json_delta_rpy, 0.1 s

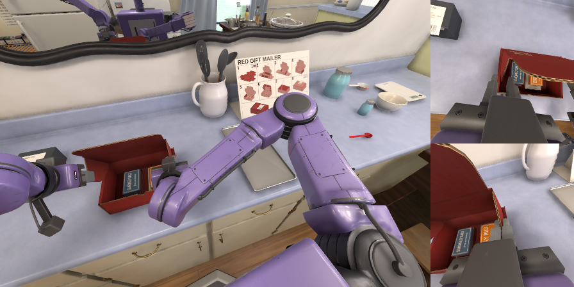R 475 -41 133, 88 -13 -46, -15 -99 -2, 6. L 480 185 176, 57 -11 -82, -17 -99 1, 22. Base. Camera 122 -33 555, 63 -29 -72, -42 -91 0

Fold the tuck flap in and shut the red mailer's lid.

{"right": {"grip": 0.00}, "left": {"position": {"x": 3.7, "y": 6.2, "z": 6.2}, "rotation": {"roll": 0.7, "pitch": 1.6, "yaw": -3.8}}}
